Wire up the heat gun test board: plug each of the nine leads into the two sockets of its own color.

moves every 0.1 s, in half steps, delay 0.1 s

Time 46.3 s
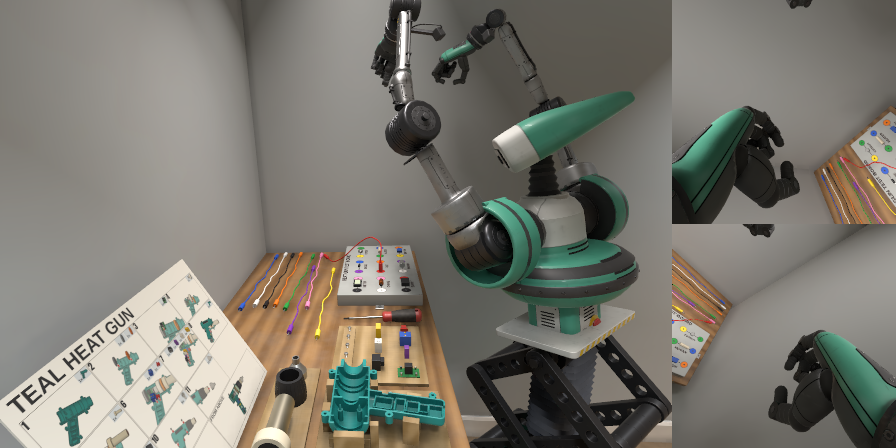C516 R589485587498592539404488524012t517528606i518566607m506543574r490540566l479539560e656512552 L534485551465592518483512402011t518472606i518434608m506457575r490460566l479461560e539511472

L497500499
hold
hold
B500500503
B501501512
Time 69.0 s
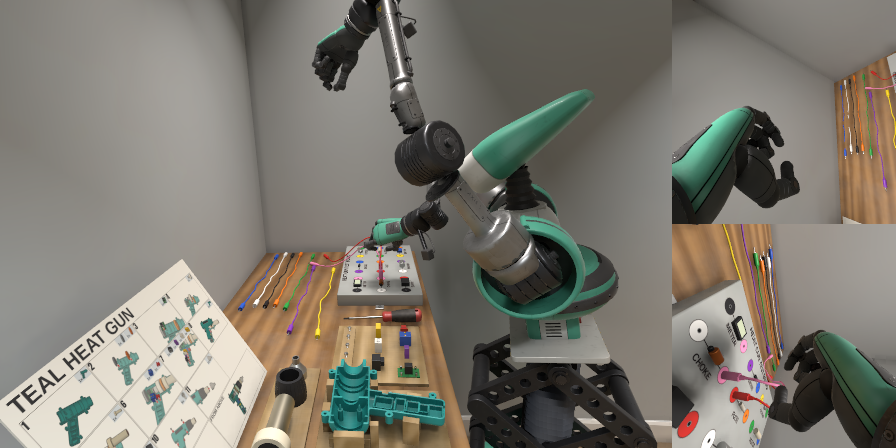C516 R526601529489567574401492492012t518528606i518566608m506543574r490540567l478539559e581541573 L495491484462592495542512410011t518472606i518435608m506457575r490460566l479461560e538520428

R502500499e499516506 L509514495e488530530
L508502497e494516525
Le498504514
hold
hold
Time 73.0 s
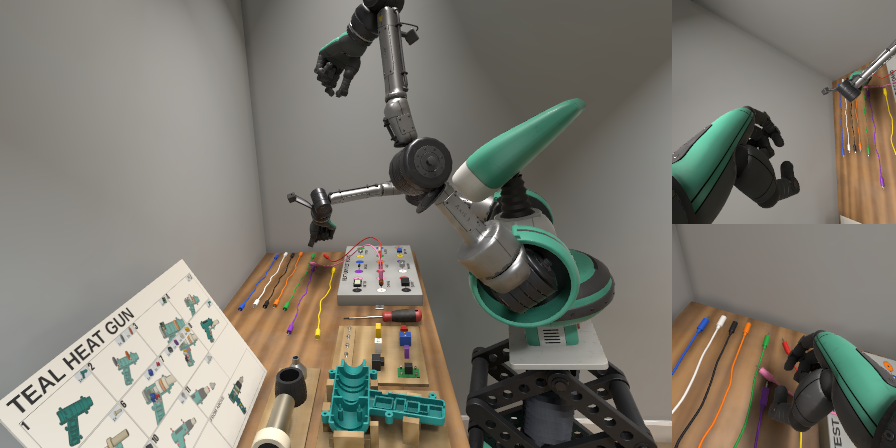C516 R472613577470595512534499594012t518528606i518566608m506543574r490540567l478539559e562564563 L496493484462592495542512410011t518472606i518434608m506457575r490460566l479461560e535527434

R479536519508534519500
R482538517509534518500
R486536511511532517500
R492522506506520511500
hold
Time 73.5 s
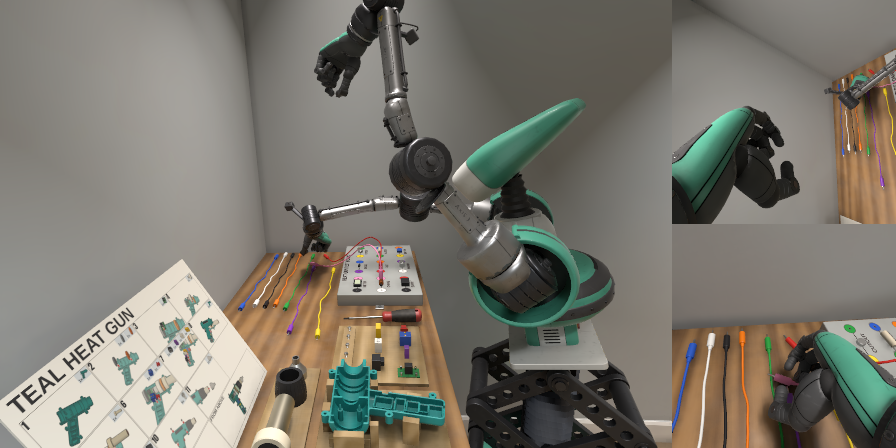C516 R467621581462588527558500582012t518528606i518566608m506543574r490540567l478539559e556573553 L496493484462592495542512410011t518472606i518434608m506457575r490460566l479461560e535527434

R501498502501500502500
hold
hold
R510524510500498500500
R522548521500496500500
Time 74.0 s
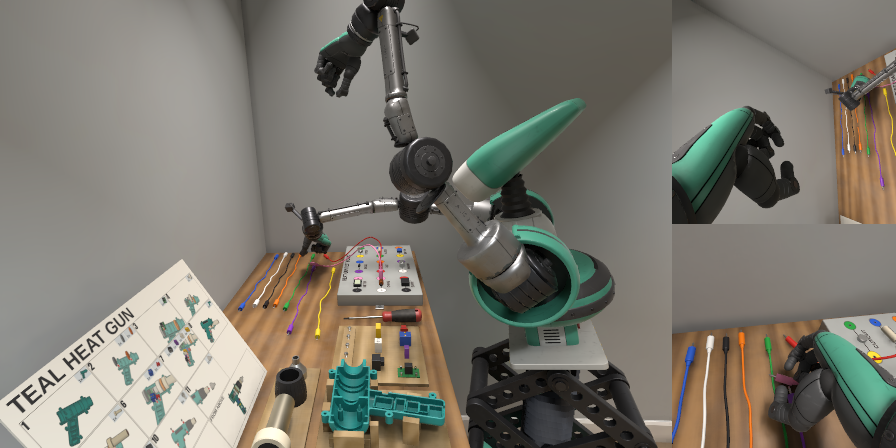C516 R468623582461588528558500582012t518528606i518566608m506543574r490540566l478539559e557573555 L496493484462592495542512410011t518472606i518434608m506457575r490460566l479461560e535527434

R527560524499494498500
R521552519
R512544511500498500500
R504534502
R502518499
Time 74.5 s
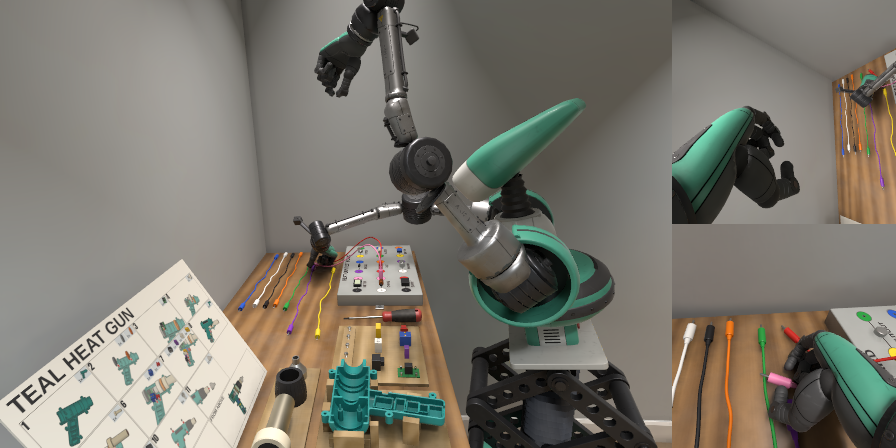C516 R472635586460588526555500583012t518528606i518566608m506543574r490540566l478539559e560577563 L496493484462592495542512410011t518472606i518434608m506457575r490460566l479461560e535527434

hold
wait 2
R499504498t500502501i500498501
Rt500504500i500496500
Rt500504500
Rt499504500i500495500
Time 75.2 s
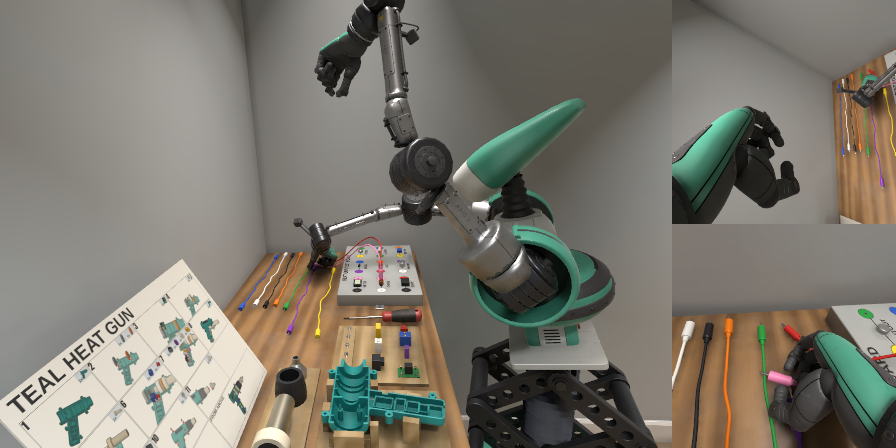C516 R472636586460588527555500583008t518530606i518563607m506543574r490540566l478539559e560578563 L496493484462592495542512410011t518472606i518434608m506457575r490460566l479461560e535527434

Ri500496501
Ri500496501
Rt499502500i500496500
Rt500503500i501495500
Rt500499500i500499500
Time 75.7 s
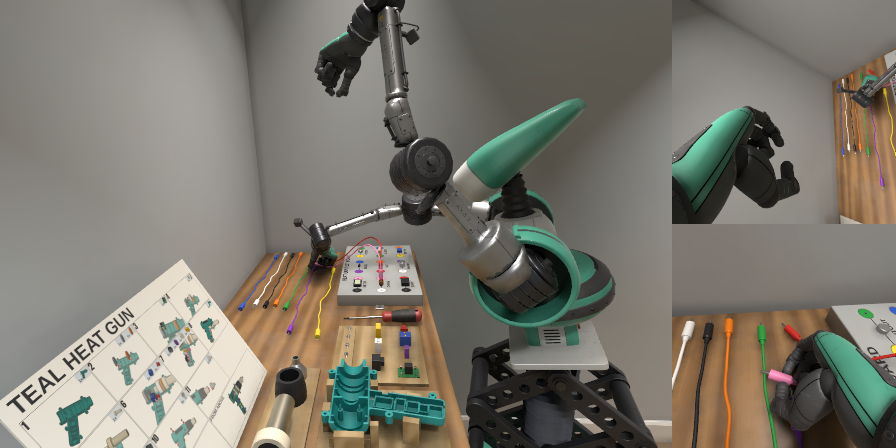C516 R472636586460588527555500583002t518533607i518558608m506543574r490540566l478539559e560578563 L496493484462592495542512410011t518472606i518434608m506457575r490460566l479461560e535527434

Rt500503498i501497498m500500499r500500499l501500499
Rt500506497i501494497m500500497r500500497l501500497
Rt500507497i501493497
Rm500500497r500500497l500500497
R500496500t500507497m500500497r500500497
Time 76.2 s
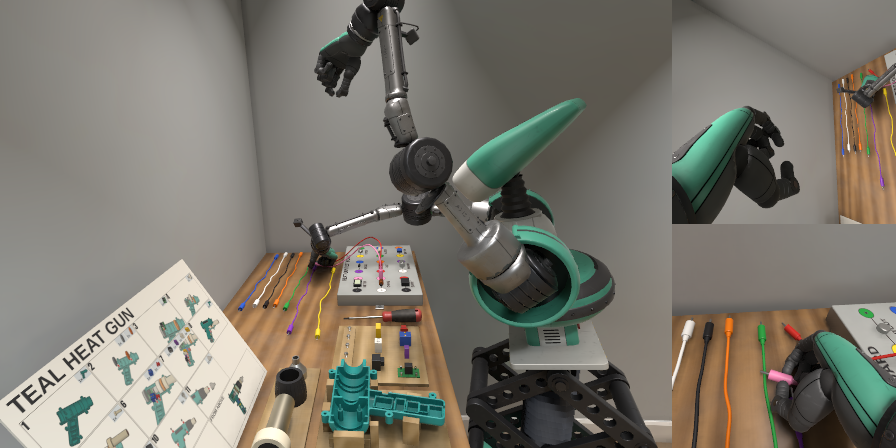C516 R472636586460588527555500583001t518534606i519557607m506543571r490540564l479539557e560578563 L496493484462592495542512410011t518472606i518434608m506457575r490460566l479461560e535527434

R502488499m500500497r500500497l501501498
R500476500t501506498m500500497r500500497l501501498
R500466500t501504499i501496499m500500497r500500497l500501498
R500454500t500503499m500500497l500500498
R502450499i500497499m500501498r500501499l500501499e504470499
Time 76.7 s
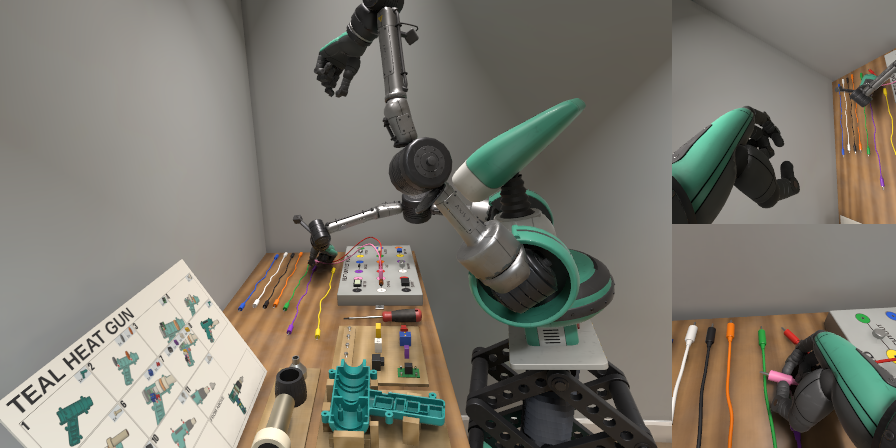C516 R472632586460588526555500583001t518534606i519557608m506543567r490540560l479541553e560576563 L496493484462592495542512410011t518472606i518434608m506457575r490460566l479461560e535527434

R502466499m500501500
Rr499502500
R500500500
hold
hold
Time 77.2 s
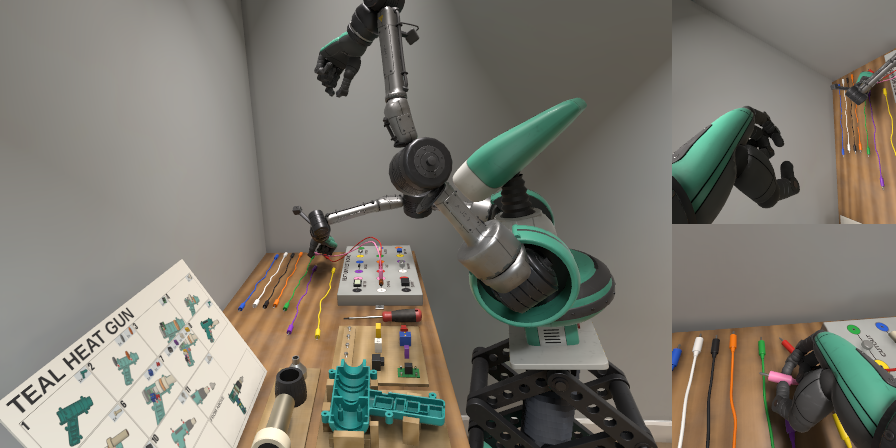C516 R472625586460588526555500583002t517534606i518557608m506544566r490542559l479541553e561572563 L496493484462592495542512410011t518472606i518434608m506457575r490460566l479461560e535527434

R505472493497486492500
R508448488492474483500
R513436484489468480500i501495498l500499501
R517446479490468477500i501496498
R517450476493466478500
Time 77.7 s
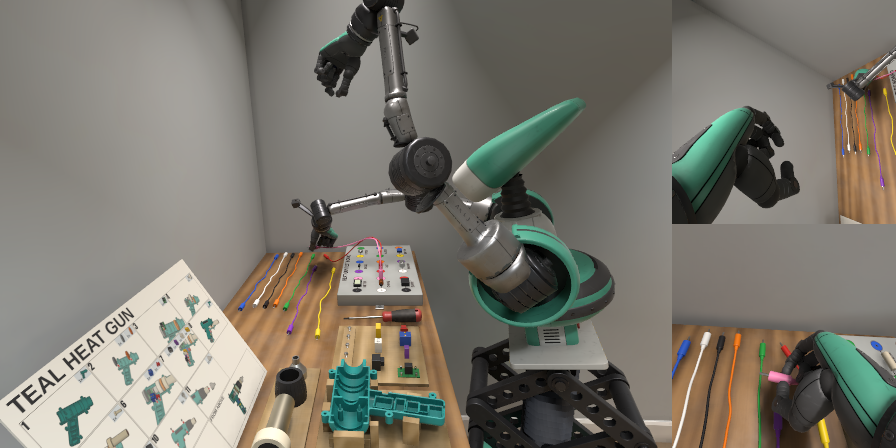C516 R474616583467593515540499592002t517534606i518557608m506544566r490542559l478541553e565565567 L496493484462592495542512410011t518472606i518434608m506457575r490460566l479461560e535527434

R517456473494466477500
R519460472495468478500
R520462471495468478500e512472506
R522466470497468477500e514472502
R522470467500468477500
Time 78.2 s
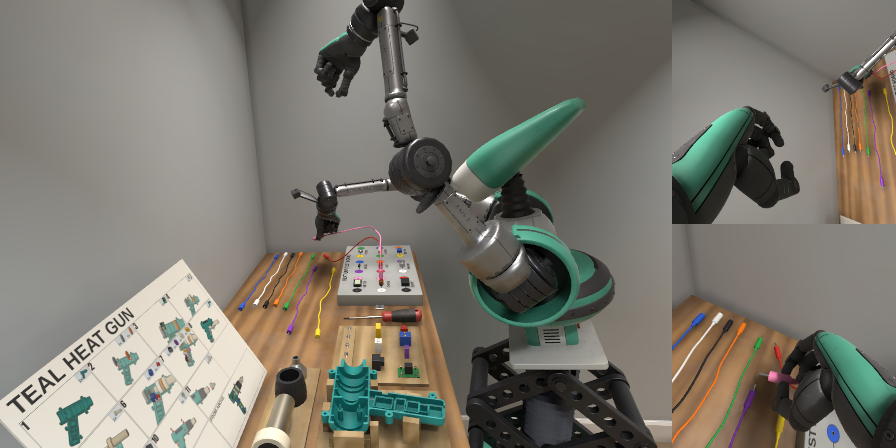C516 R479607577482598504514498599002t517534606i519557608m506544566r490542559l478541553e568560570 L496493484462592495542512410011t518472606i518434608m506457575r490460566l479461560e535527434

R524476466501468476500
R525478464501468476500
R525480464503468478500
R526484462505468478500
R526486462507468477500
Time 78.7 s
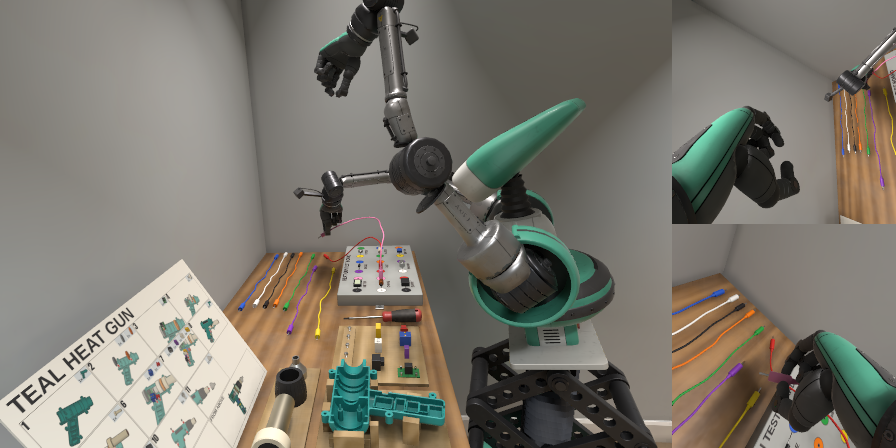C516 R487600567503600504482497598002t517534606i519557608m506544566r490542559l478541553e571554570 L496493484462592495542512410011t518472606i518434608m506457575r490460566l479461560e535527434

R526490459507468477500
R526494459508468478500e505482493
R527496460509468480500
R526498462512470480500
R526502462512470480500
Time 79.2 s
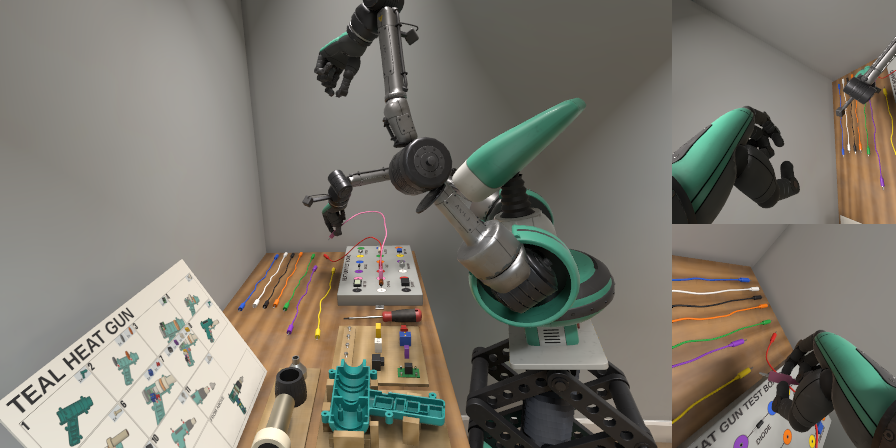C516 R494598557520597515455495589002t517534606i519557608m506544566r490542559l478541553e572550569 L496493484462592495542512410011t518472606i518434608m506457575r490460566l479461560e535527434

R526506462512468480500
R526508462513468482500e503476485
R526512462516468482500e507468479
R526512462518468483500e504472479
R524518463516468485500t501504498
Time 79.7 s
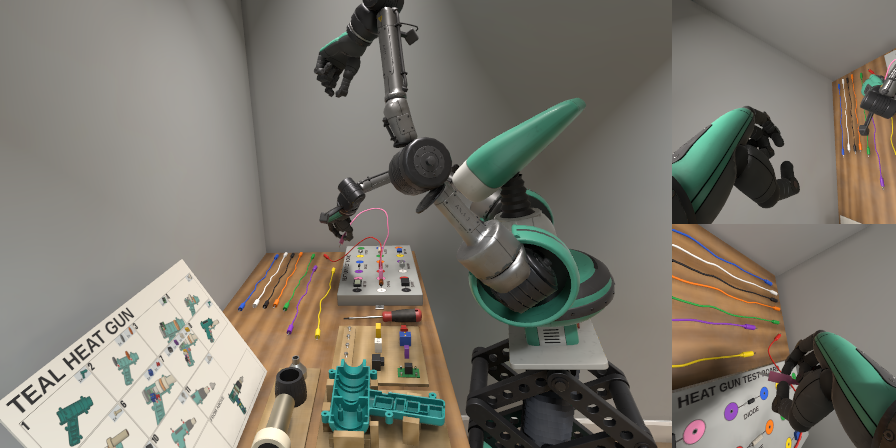C516 R500599549528590532433494574002t517534606i519557608m506544566r490542559l478541553e573546566 L496493484462592495542512410011t518472606i518434608m506457575r490460566l479461560e535527434

R521520465517470486500
R522526467520470487500
R522526470520468487500
R520530471521468488500
R517534473521470491500
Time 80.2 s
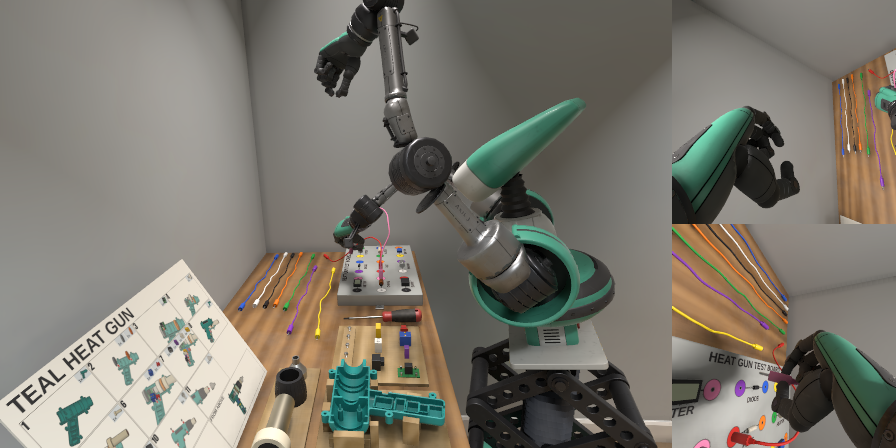C516 R506605542527579555414494551001t517534606i519557608m506544566r490542559l478541553e572544563 L496493484462592495542512410011t518472606i518434608m506457575r490460566l479461560e535527434

R515540478522470493500
R513540482521470494500
R508526488512480496500
hold
R500500500
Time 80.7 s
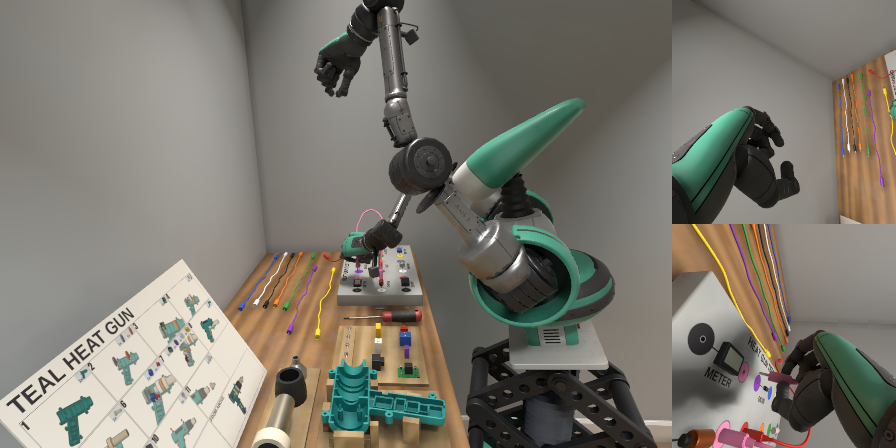C516 R509613537515567573404493527001t517534606i519557608m506544566r490542559l478541553e570545559 L496493484462592495542512410011t518472606i518434608m506457575r490460566l479461560e535527434

hold
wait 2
R501512502e497500492
R503526500501500502500
R503526500
R501518502
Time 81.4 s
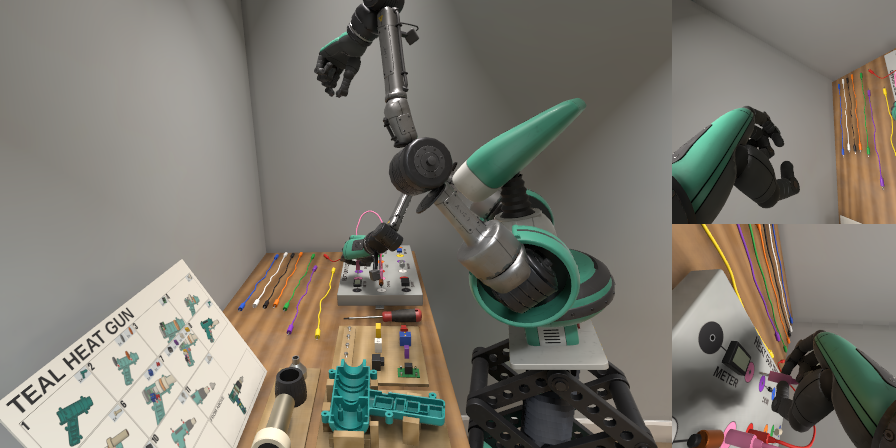C516 R510616537515567573404492527001t517534606i519557608m506544566r490542559l478541553e569545559 L496493484462592495542512410011t518472606i518434608m506457575r490460566l479461560e535527434

R500510500
R502508499
R499504496
R499502493
R500500490
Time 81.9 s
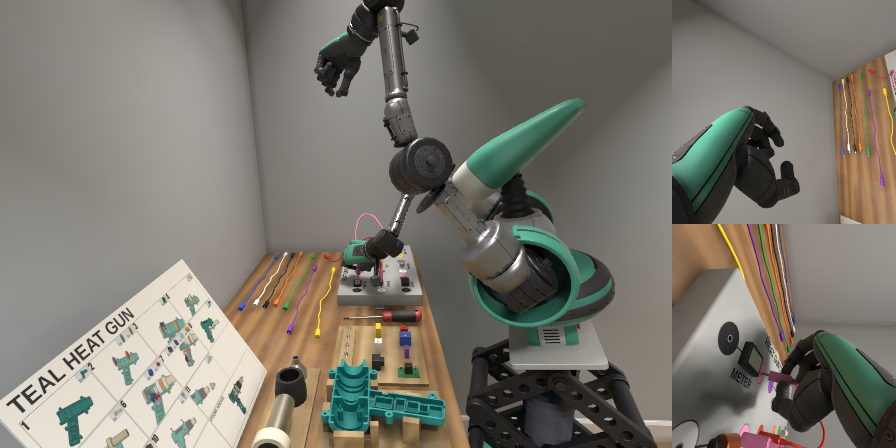C516 R509619537515567573404492527001t517534606i519557608m506544566r490542559l478541553e567547558 L496493484462592495542512410011t518472606i518434608m506457575r490460566l479461560e535527434

R500500490
hold
R500502497
hold
Ri501495498
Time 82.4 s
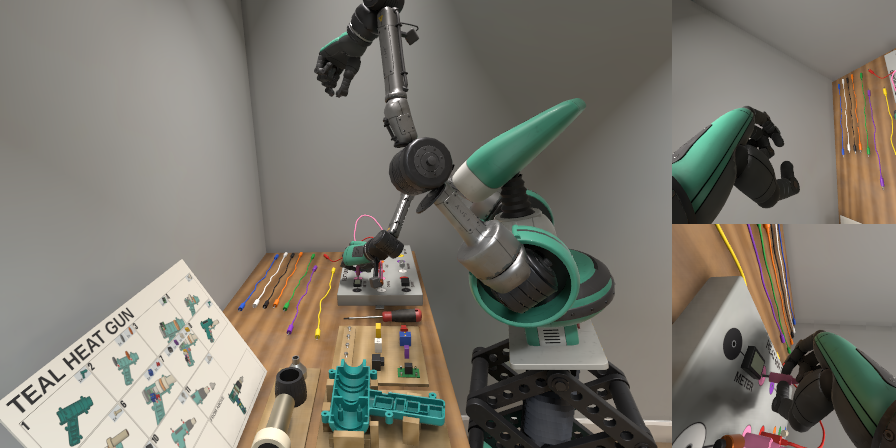C516 R509619535515567573404492527001t517534606i519557608m506544566r490542559l478541553e567547557 L496493484462592495542512410011t518472606i518434608m506457575r490460566l479461560e535527434

Rt501505498i501494497m500500499r500500499l501501499
Rt501506498m500500498r500501498l500501498
Rt501509496i501491495m500500499
Rt502517490i503484489m500500501r501500500l501500500
R500502500t504526482i506476481m500500501
R500508500t505528480i507474479m500500499r500500499
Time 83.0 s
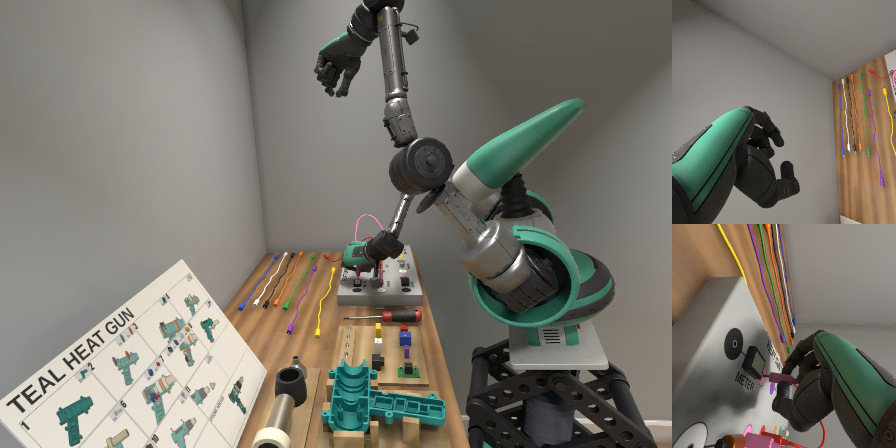C516 R509619535515567573404492527001t517535606i519557608m507544565r490542558l478541552e567547557 L496493484462592495542512410011t518472606i518434608m506457575r490460566l479461560e535527434

R502516499l500500499
R502522499i507474478
R502522499i507473477m500501499
R502524499
R502526499
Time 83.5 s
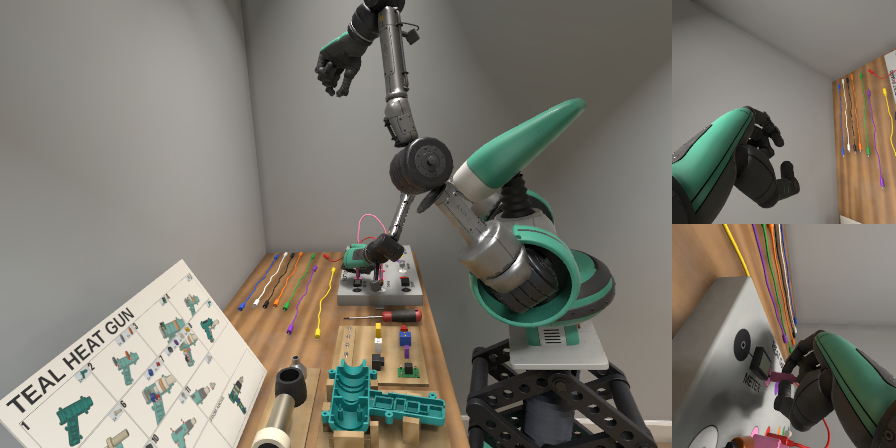C516 R509621535515567573404491527000t516537606i518558609m507545563r490543557l478541551e566548557 L496493484462592495542512410011t518472606i518434608m506457575r490460566l479461560e535527434

R500520500
R500520500
hold
hold
hold
R500522500
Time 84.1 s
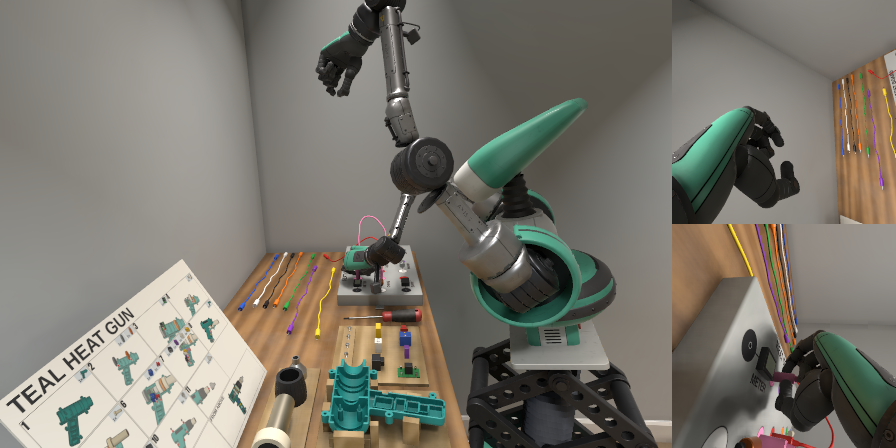C516 R510623535514567573404491527000t515537605i518558609m507545563r490543556l478541551e565549557 L497493484462592495542512410011t518472606i518434608m506457575r490460566l479461560e535527434

R500524500
R501526502
R500526503
hold
hold
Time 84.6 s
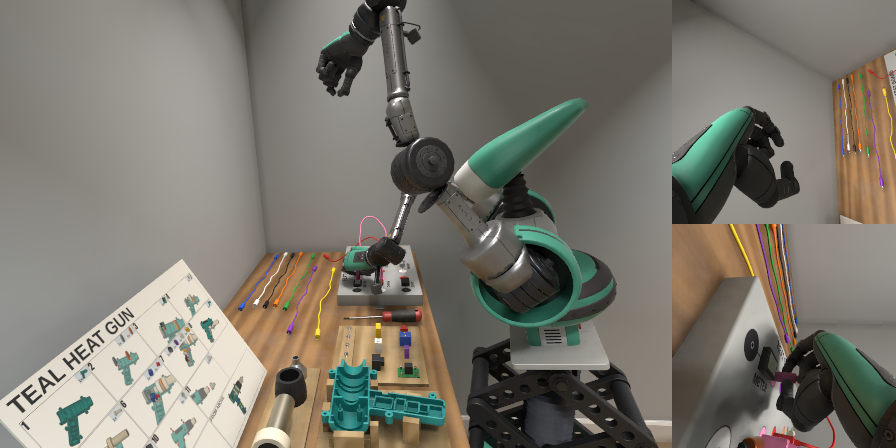C516 R510623535514567573404490527000t514538604i518559609m507545563r490543556l478541551e565550557 L497493483461592495542512410011t518472606i518434608m506457575r490460566l479461560e535527434

R498524501
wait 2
R500526500
R499528498
R502532499
R503530500
